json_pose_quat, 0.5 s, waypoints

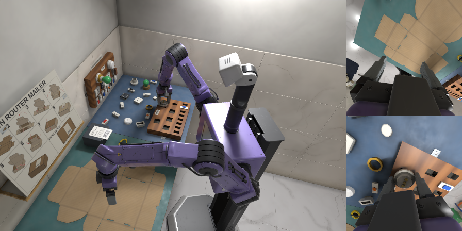R 233 -582 71, 0 1 -100, -98 -17 0, 56. L 554 140 273, 0 0 -100, 0 -100 0, 94. Base. Camera 473 655 1162, -18 -70 -69, -98 18 7
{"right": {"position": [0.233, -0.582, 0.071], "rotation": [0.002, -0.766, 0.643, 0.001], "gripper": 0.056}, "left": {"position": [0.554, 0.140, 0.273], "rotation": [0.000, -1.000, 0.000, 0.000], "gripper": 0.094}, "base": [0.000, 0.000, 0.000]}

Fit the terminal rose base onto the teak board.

{"right": {"position": [0.233, -0.582, 0.063], "gripper": 0.046}, "left": {"position": [0.554, 0.141, 0.272]}}
